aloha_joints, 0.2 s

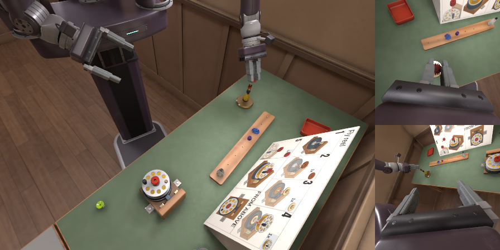R joints -11 -10 58 137 -47 -61 -154, 273 -2 331, 41 73 -54, 61 -67 -43, 94. L joints 61 37 48 83 93 33 21, 359 473 157, 58 -9 -81, -15 -99 0, 20. Torso joints 886. Base. Camera 781 -60 676, -52 28 -81, 47 88 1
[1.058, 0.642, 0.837, 1.452, 1.630, 0.577, 0.360, 0.21, -0.186, -0.171, 1.017, 2.394, -0.824, -1.062, -2.690, 1.00, 0.886, 0.000, 0.000, 0.000]

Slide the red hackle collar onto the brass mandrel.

[1.059, 0.676, 0.854, 1.415, 1.653, 0.577, 0.332, 0.16, -0.186, -0.172, 1.017, 2.394, -0.824, -1.062, -2.690, 1.00, 0.886, 0.000, 0.000, 0.000]
